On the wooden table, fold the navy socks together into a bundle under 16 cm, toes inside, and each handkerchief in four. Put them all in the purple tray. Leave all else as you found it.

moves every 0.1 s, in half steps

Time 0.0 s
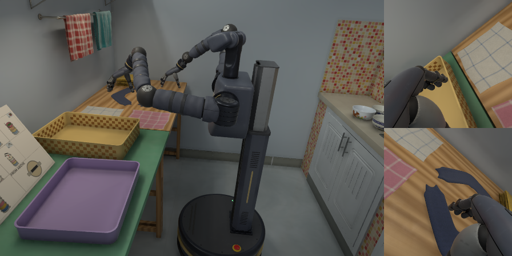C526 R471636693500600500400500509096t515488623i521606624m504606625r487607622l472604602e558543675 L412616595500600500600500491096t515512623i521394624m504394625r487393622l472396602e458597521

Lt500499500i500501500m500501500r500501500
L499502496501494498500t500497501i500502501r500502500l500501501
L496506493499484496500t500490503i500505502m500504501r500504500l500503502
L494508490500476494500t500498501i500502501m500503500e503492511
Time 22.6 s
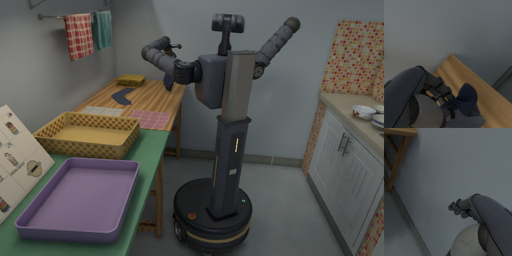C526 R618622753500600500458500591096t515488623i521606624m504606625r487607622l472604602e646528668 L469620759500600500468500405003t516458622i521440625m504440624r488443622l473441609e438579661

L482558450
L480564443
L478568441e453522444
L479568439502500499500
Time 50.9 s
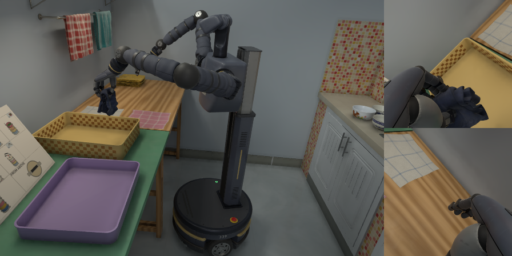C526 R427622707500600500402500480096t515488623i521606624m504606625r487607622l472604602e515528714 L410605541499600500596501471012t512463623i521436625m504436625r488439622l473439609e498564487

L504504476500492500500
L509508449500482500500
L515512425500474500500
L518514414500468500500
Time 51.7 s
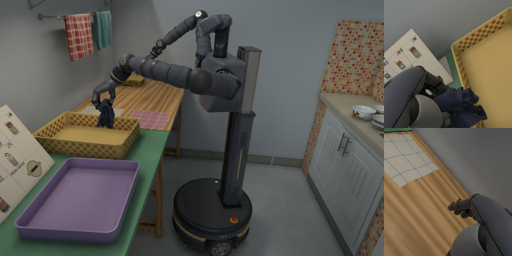C526 R427622707500600500402500480096t515488623i521606624m504606625r487607622l472604602e515528714 L415610515499600500600501508012t512463623i521436625m504436625r488439622l473439609e511567478

L514512429499462498500
L514510431501462498500
L512508431500462500500
L513508433498462499500m500506498
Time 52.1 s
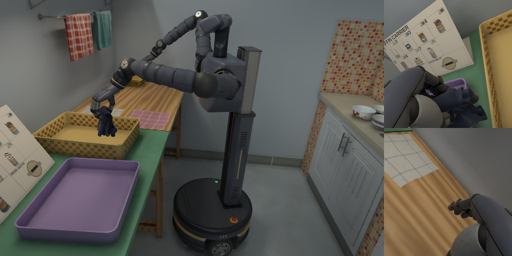C526 R427622707500600500402500480096t515488623i521606624m504606625r487607622l472604602e515528714 L418612500499600500593500536012t512463623i521437625m504436625r488439622l473439609e515568476

L513510435498462499500e514498495
L512510437500462500500
L512510437500462500500i500511497
L513512435500462500500
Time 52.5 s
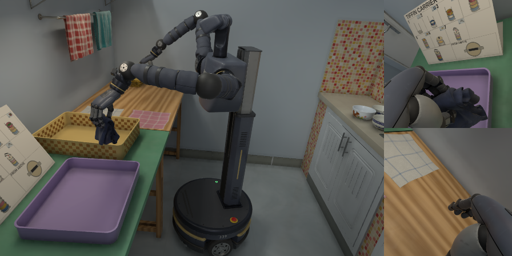C526 R427622707500600500402500480096t515488623i521606624m504606625r487607622l472604602e515528714 L420615486500600500580500560012t512463623i521437625m504437625r488439622l473439609e518569475

L513512435500462500500l500501500
L513512435498462499500
L513514435498462499500t505482493m500506498r500503499e498500501
L513514433500462500500e498498501
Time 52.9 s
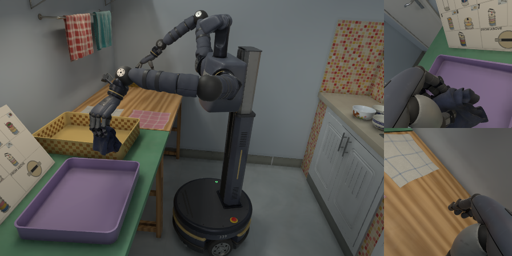C526 R427622707500600500402500480096t515488623i521606624m504606625r487607622l472604602e515529714 L423618472500600500560501580012t512464623i521437625m504437625r488439622l473440609e518570474

L514512431500462500500
L515514427501462498500
L513516425501464498500
L514514421500464500500
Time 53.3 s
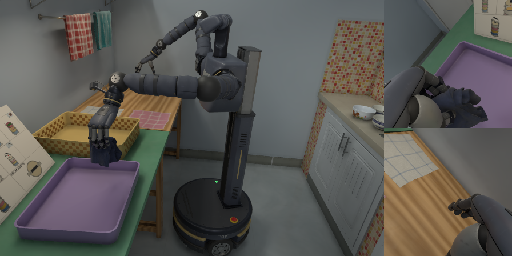C526 R427622707500600500402500480096t515488623i521606624m504606625r487607622l472604602e515528714 L426621456500600501536499593012t511464623i521437625m504437625r487439622l473440609e516571474

L515516417498462499500
L516516415498464499500e481504508
L515514425500470500500e481502508
L512510439499478502500
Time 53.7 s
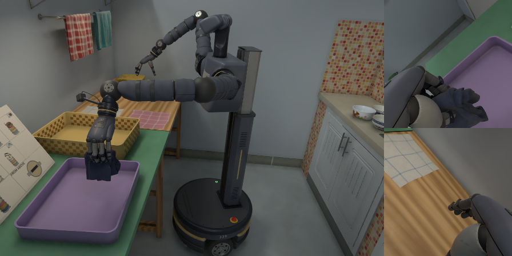C526 R427622707500600500402500480096t515488623i521606624m504606625r487607622l472604602e515528714 L429624439500600501511499599012t511464623i521437625m504437625r487439622l473440609e513573476

L507506467
L503502488498496499500
hold
hold
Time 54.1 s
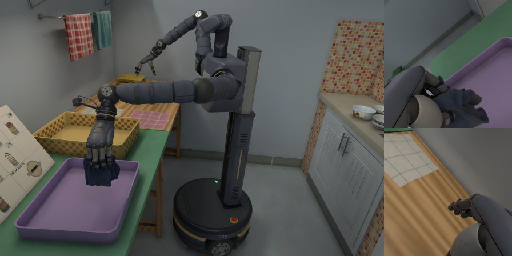C526 R427622707500600500402500480096t515488623i521606624m504606625r487607622l472604602e515528714 L430625434500600500506500600012t511464623i521437625m504437625r487439622l473440609e512574476

hold
hold
hold
hold
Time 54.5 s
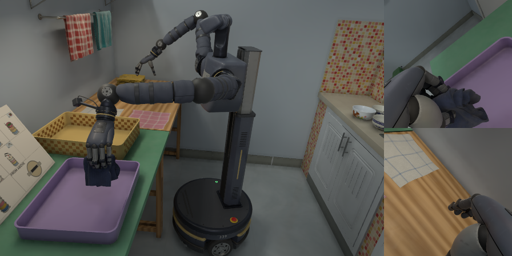C526 R427622707500600500402500480096t515488623i521606624m504606625r487607622l472604602e515528714 L430625434500600500506500600012t511464623i521437625m504437625r487439622l473440609e512574476

hold
hold
hold
hold
